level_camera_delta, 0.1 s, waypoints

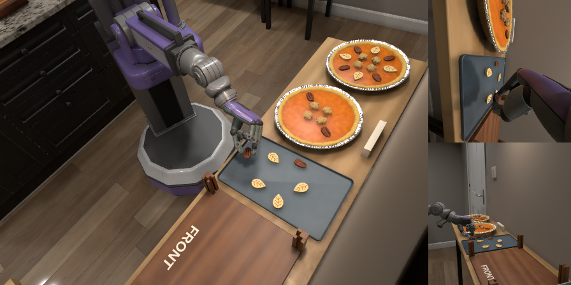R -20 639 431, -16 67 -72, 98 1 -21, 0, tips 14 34 122, 15 66 123, 7 34 81, -9 31 73, -18 31 66. Base. Camera 1543, -14 80 58, 99 17 0

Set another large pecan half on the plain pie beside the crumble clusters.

R529499523501456499501t501502500i500498500m500500500r500500499l501500501 B500500500
